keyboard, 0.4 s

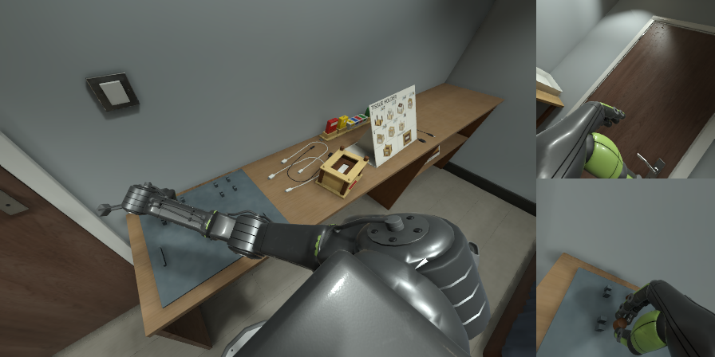R -366 574 394, 0 100 0, -31 0 95, 9, tips 15 34 125, 24 58 127, 7 57 125, -10 43 56, -22 42 51. L -485 246 -182, -24 0 97, 92 33 23, 96, tips 15 12 123, 21 -106 124, 4 -106 125, -13 -107 122, -28 -104 102. Base. Head -40 45. Camera 633, 0 71 70, 100 0 0

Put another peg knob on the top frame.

R> d25 r17 w9 i2 j2 x9 thumb 0 -2 1 index 1 1 0
